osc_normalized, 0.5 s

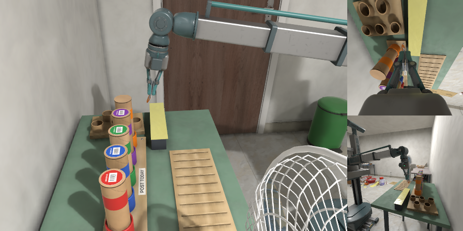R 917 -134 189, 17 0 -98, -98 0 -17, 0. Base. Camera 923 722 599, -8 -85 -51, -100 9 0

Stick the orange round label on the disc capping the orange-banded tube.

[0.410, 0.321, 0.304, 0.001, -0.191, 0.003, 1.00, 0.000, 0.000, 0.000]
